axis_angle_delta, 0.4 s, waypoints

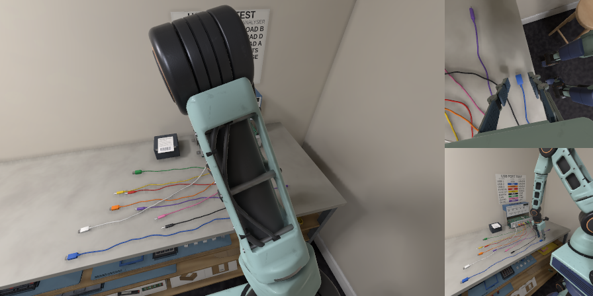R 352 -56 896, 0 -31 -95, -100 0 0, 50. Base. Camera 1 115 1554, 72 -18 -67, -24 -97 0

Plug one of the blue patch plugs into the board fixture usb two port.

position: 0.1 0.2 -0.7; rotation: 0.08 0.31 0.95 1.6; gripper: 2.5
base: 0.0 0.0 0.0
